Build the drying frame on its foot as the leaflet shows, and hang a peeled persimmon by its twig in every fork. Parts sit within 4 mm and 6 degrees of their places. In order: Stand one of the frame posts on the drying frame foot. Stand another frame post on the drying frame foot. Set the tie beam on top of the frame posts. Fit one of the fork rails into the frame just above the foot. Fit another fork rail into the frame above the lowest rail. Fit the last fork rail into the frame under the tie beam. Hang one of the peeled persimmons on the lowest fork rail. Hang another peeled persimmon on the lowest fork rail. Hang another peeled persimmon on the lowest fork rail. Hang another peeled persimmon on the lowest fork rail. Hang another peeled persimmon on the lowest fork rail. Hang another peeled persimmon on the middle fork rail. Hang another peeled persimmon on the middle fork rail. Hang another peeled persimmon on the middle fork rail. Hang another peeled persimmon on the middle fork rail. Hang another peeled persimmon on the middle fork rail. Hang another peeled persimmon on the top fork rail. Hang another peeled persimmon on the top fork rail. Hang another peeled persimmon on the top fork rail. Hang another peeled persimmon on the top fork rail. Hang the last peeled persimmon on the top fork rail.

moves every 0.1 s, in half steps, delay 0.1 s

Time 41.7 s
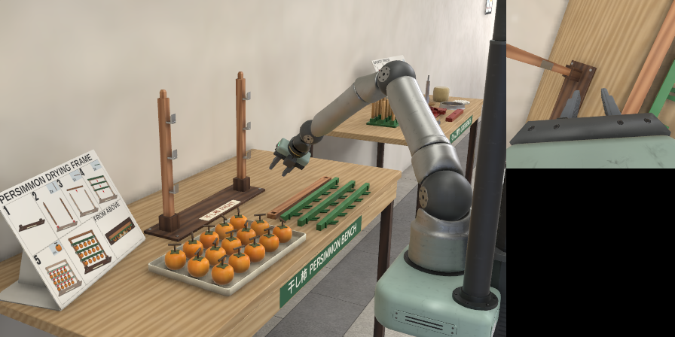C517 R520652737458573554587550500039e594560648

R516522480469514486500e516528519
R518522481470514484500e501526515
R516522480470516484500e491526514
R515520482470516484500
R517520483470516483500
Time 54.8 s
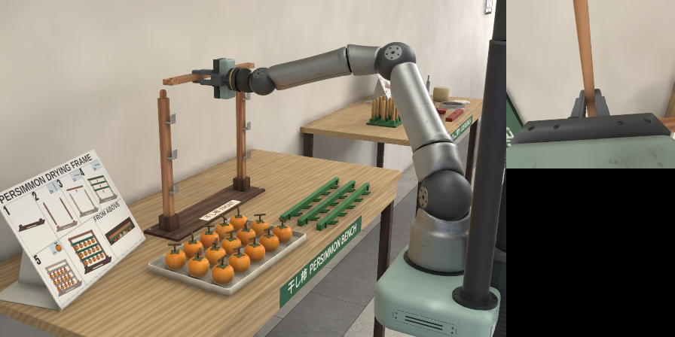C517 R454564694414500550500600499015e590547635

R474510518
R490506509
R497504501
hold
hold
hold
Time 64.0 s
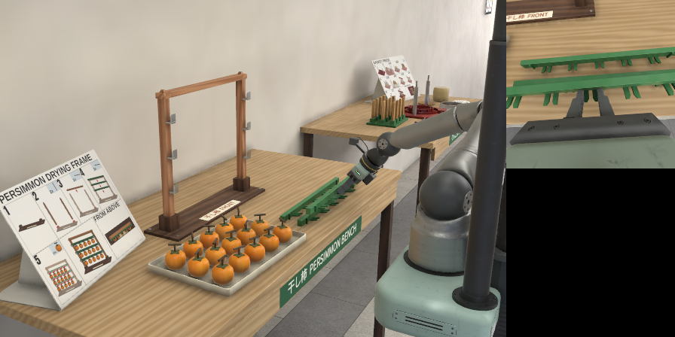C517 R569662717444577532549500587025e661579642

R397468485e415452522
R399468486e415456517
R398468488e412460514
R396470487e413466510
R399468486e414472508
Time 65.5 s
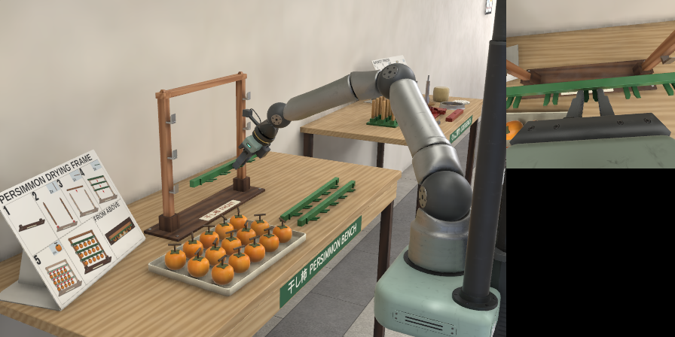C517 R484637706445577532550500587025e593562649

R482494497e485504499
Re496500499
R500498500
hold
hold
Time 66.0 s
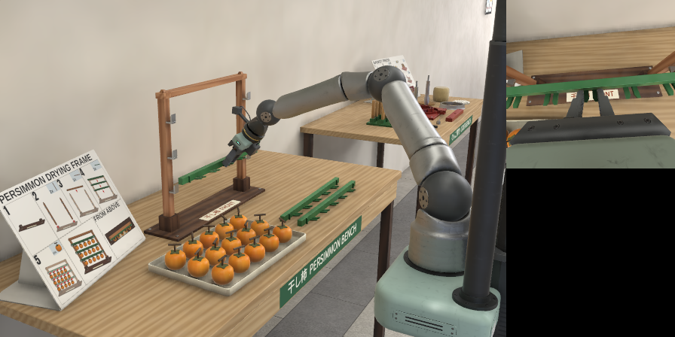C517 R478635706444577532550500587025e588563649

R492498504500502500500
R484500509
R473504516
R467504520
R471508515
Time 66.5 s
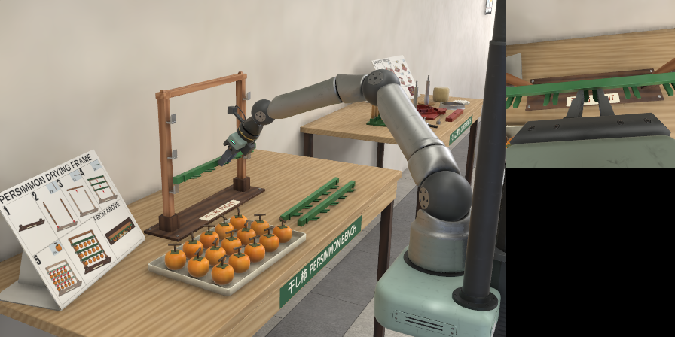C517 R474636708445577532551500586025e585566649

R481510510
R493514506
R497520501
R498522499
R498520499e497512507
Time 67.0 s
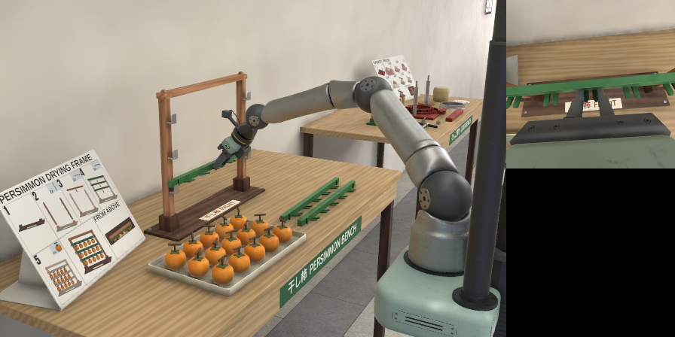C517 R470640710445577533551500586025e580571651

R499514502
R499510502500500500500
hold
R501502498
hold
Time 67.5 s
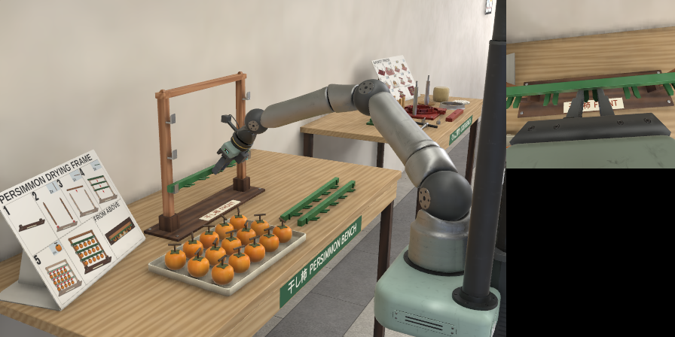C517 R470643710445577533551500586025e580573652

hold
R500500500
hold
R500500500500500500517
hold
hold
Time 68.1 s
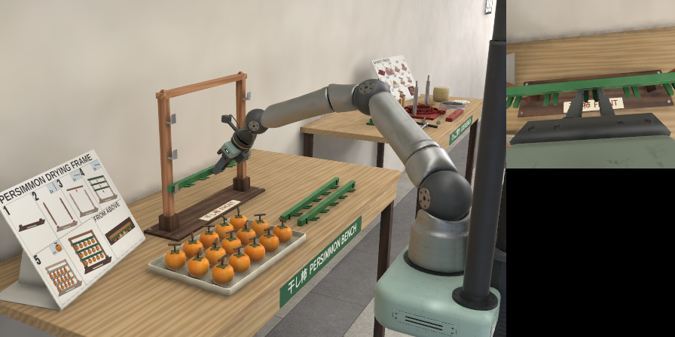C517 R470643710445577533551500586040e580573652

hold
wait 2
R514482492
R531466486
R554466488
R573482493
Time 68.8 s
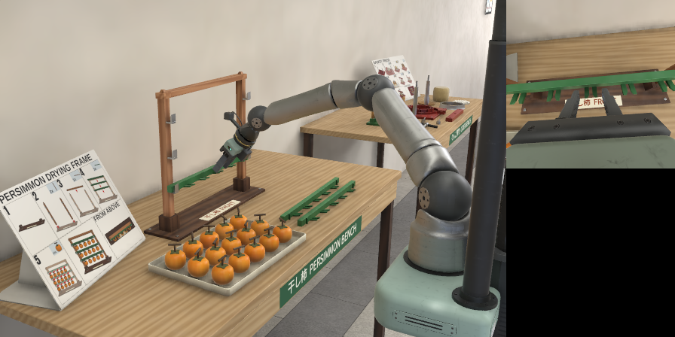C517 R473639709445577533551500586042e583569650

R590504504
R598524511e579488506
R601534516
R601532516
R601532516
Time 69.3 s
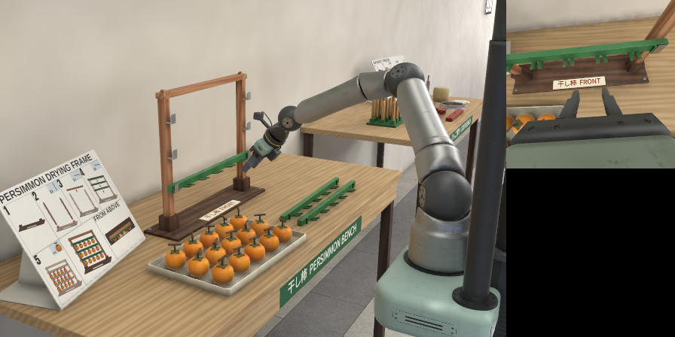C517 R500642710445576533551500586042e607561650

R601534516
R601532516
R599532515
R601534516e585528502
R599534515
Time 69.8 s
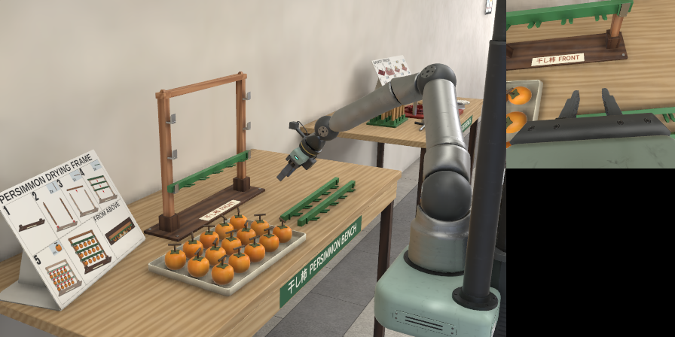C517 R526650714445577533551500586042e624563649

R601532516
R599532515
R601532516
R599532515
R597532515
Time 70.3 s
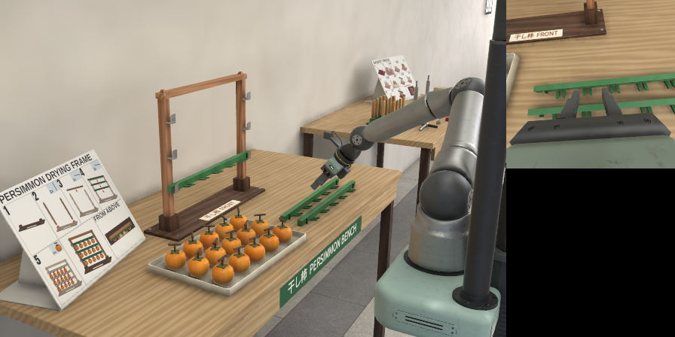C517 R556660719445577533551500586042e652575646

R589528514e573556480
R564522511e553544483
R540514506e529526490
R518506503e513510494
Re503502499
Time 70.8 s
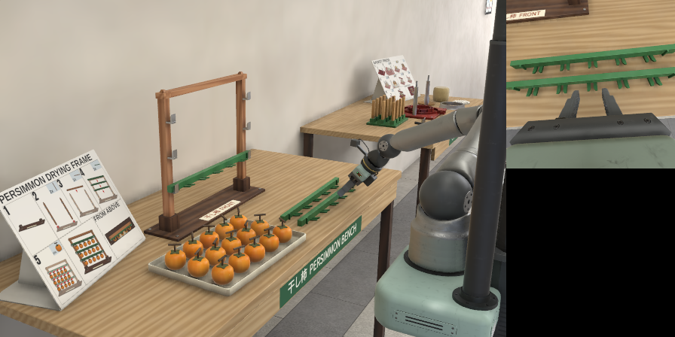C517 R574666721445577533551500586042e664584642

hold
hold
R486518508500498500500
R473536516
R468544518
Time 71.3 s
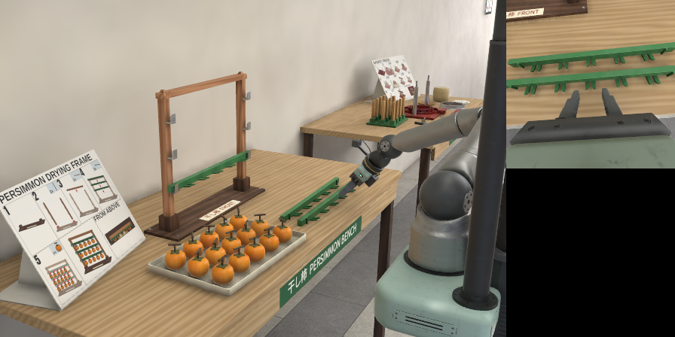C517 R573669723444577532550500587042e662588645

R470540517
R479530511
R486516508
R495506502
hold
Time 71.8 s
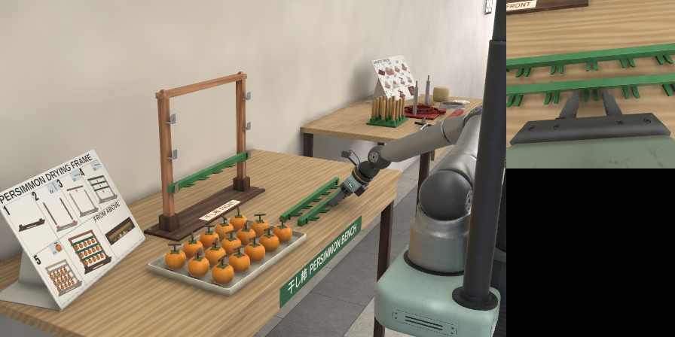C517 R567676726444577532550500587042e657591650

hold
R500500500500500500460
R500500500500500500460
R500500500500500500464
hold
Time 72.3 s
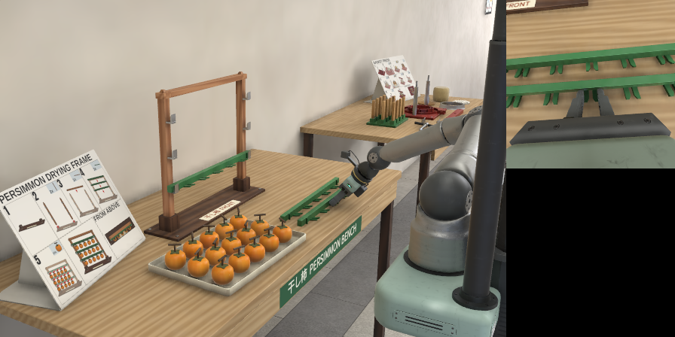C517 R567677726445577532550500587025e657591650

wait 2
R500476500
R496448499
R479430494
R453426489
R429432484
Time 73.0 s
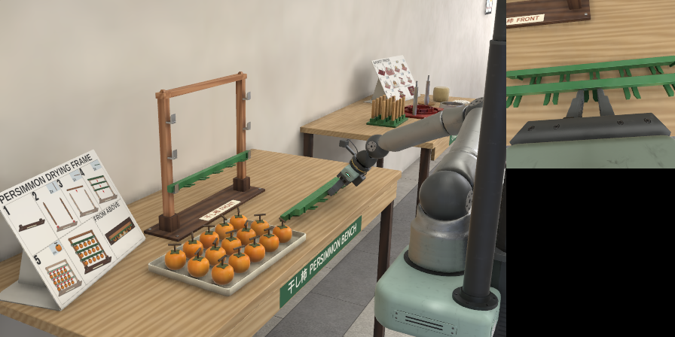C517 R563665725445577532550500586025e656585648

R415438481e445448505
R410442479e438452505
R410442477e437452502
R410440477e436454500
R411442480e435460497
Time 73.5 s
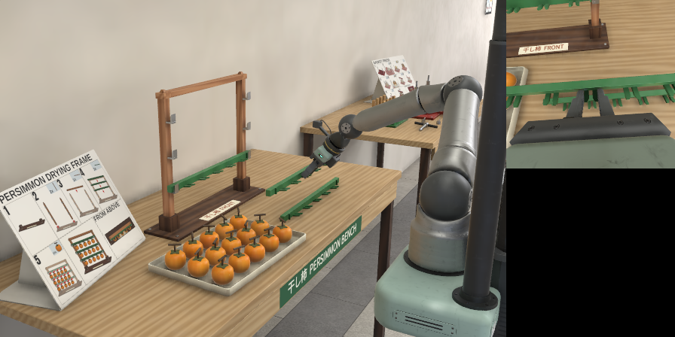C517 R540648720445577532550500586025e640570649

R410442479e435466497
R410442477e435470497
R412442478e436472495
R410442479e436478495
R410442479e434482495
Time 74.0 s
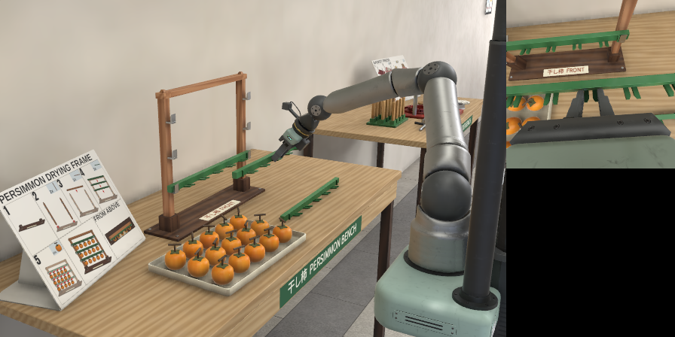C517 R515632714445577532550500586025e622561648

R411442480e434484493
R411442480e434488493
R411442480e433494492
R414444479e433498492
R422448480e437500492
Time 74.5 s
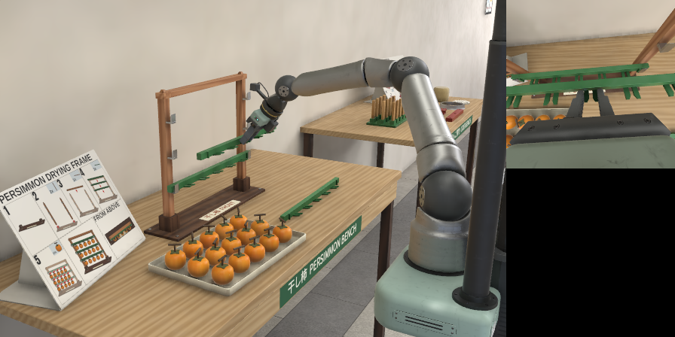C517 R490616708445577532550500587025e603557647

R441462487e451502495
R462476492e469502497
R484488498e486502497
R496496499e498500499
Re502500501
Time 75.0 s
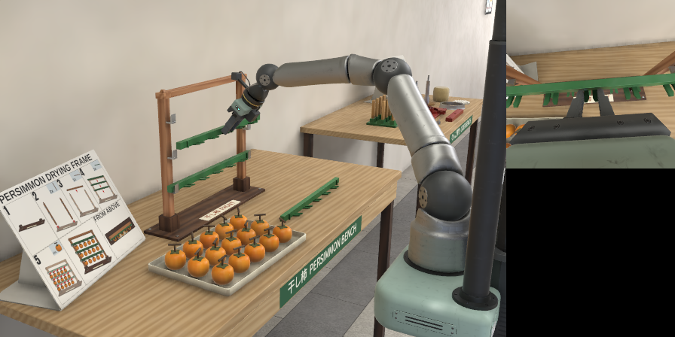C517 R478609705445577532550500587025e591558645

hold
R500500500
R494500504
R484500509
R471502515
R465504519
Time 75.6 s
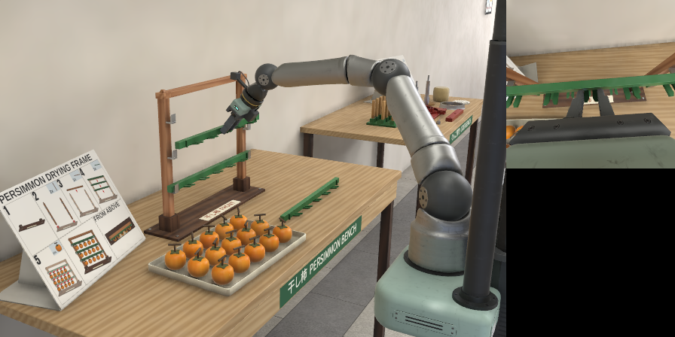C517 R477609707445577532550500587025e589559646

R470508517
R481512510
R492514505
R497518503
R498522499
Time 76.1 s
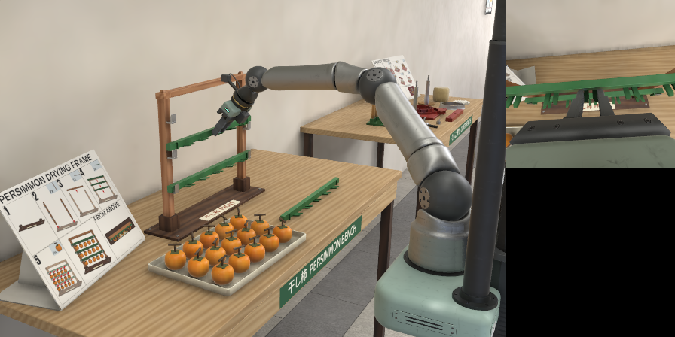C517 R470612710445577532550500587025e582565648

R498522499
R500516500
R500510500
hold
R500500500
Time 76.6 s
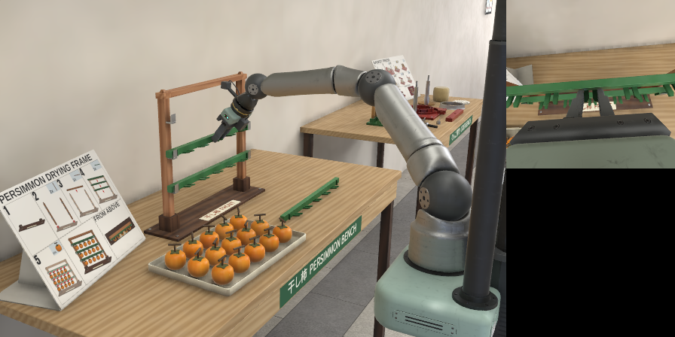C517 R470617710444577532550500587025e582566648

hold
hold
R500502500500500500517
hold
R500500500
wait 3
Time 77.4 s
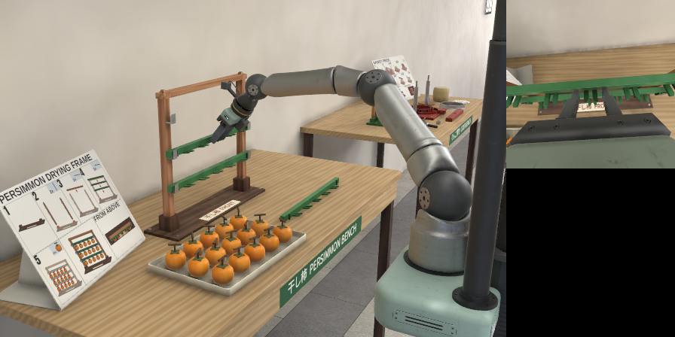C517 R470617710444577532550500587042e582566648

R514482492
R531466486e533472493
R553472490e551472495
R568496500e565476498
R579526512
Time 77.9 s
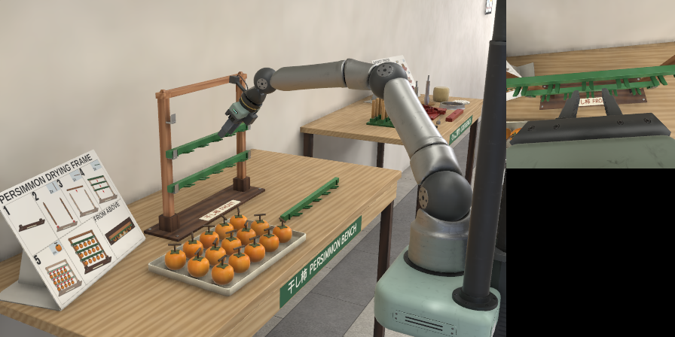C517 R481612709445577532550500586042e593560647

R584548521
R586560526
R586560526
R586560526
R586560526e568522512
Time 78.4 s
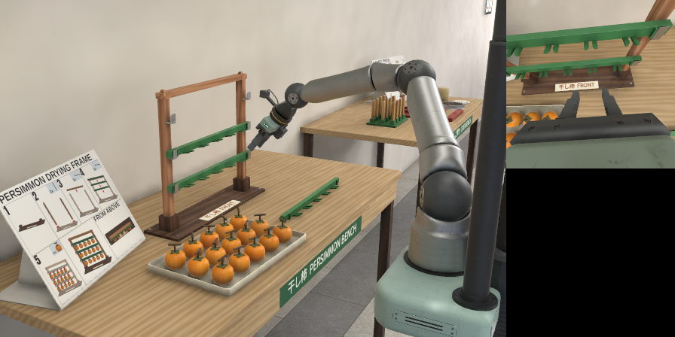C517 R502626714444577532550500586042e608560649

R587558524
R586558526
R586558526
R586560526
R587560524
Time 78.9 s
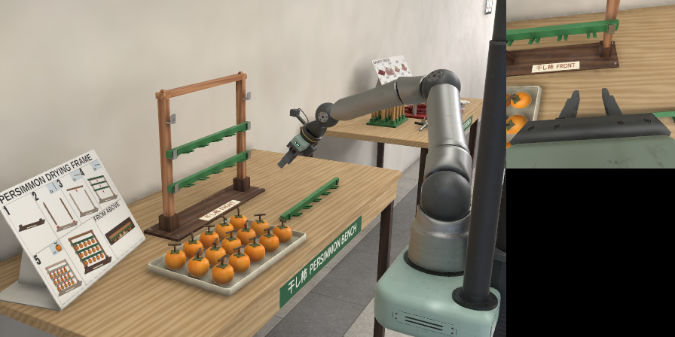C517 R526642721444577532550500587042e626566651

R586558526
R586560526e567552504
R585560525
R583556524
R577550522
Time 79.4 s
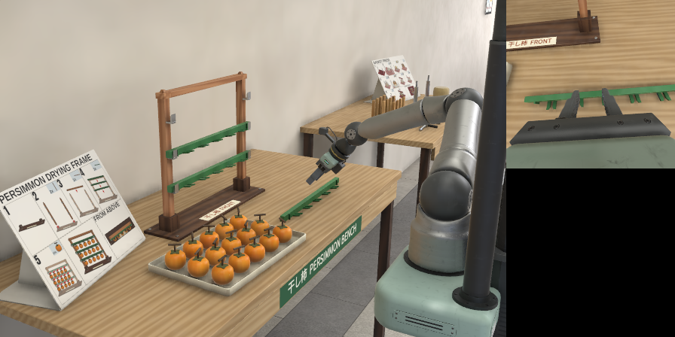C517 R552660729444577532550500587042e646582652

R558538517
R534524511
R516512504
hold
hold
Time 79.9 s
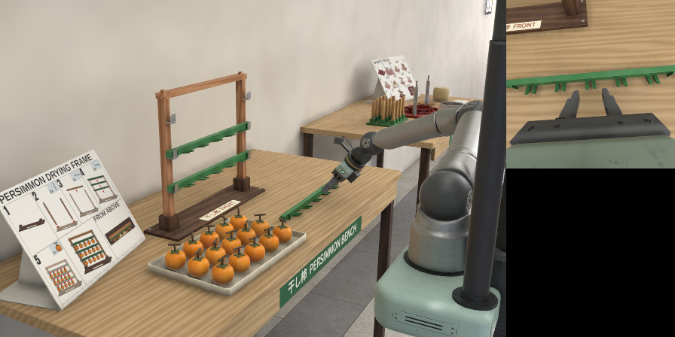C517 R561666731444577532550500587042e652588651

hold
R485516507
R471534515
R468542518
R473540516
R479528511
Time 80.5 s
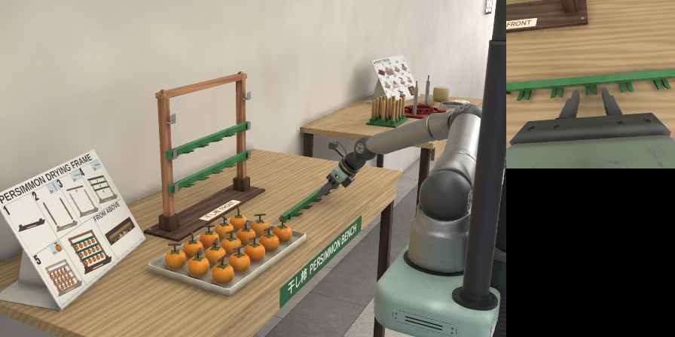C517 R556672734444577532550500587042e647592655

R486518508
R494508504
hold
hold
R500498500500498500460
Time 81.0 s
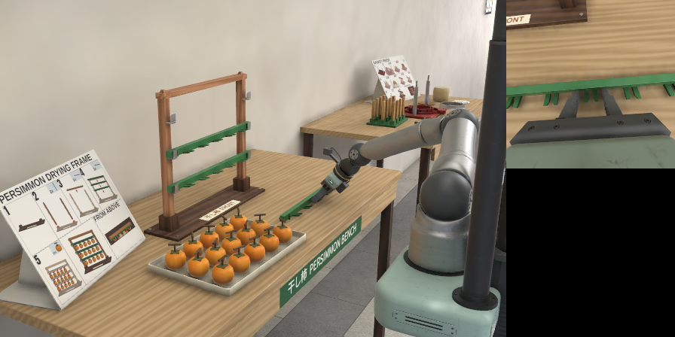C517 R553677736444577532550500587042e644595657

R500500500500498500460
R500500500500500500473
hold
hold
hold
R500476500e506492496
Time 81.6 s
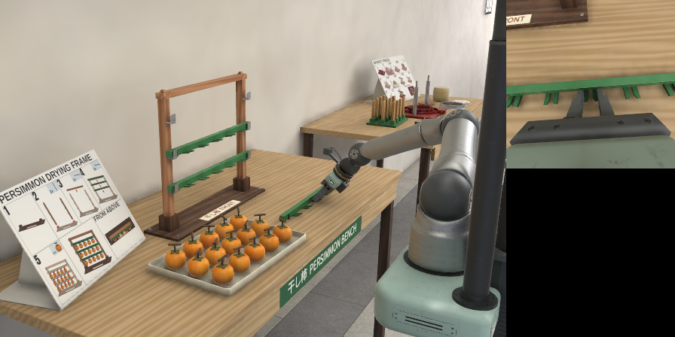C517 R553676736444577532550500587025e644595657

R498450499
R486428493
R465416485
R446416478
R436420476
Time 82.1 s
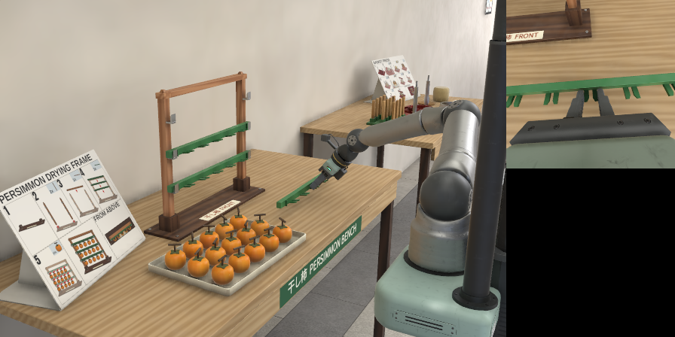C517 R549662734444577532550500587025e643586655

R431424472e460448492
R431424472e461452490
R431424472e457452488
R429422472e455454488
R431424472e454458487
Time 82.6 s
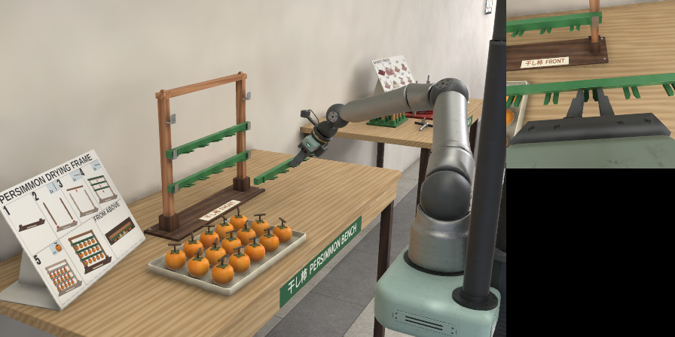C517 R529638726444577532550500587025e628569652

R431424472e454462485
R431422472e452464484
R431422472e452468486
R431424472502502501500e452472486
R431426472
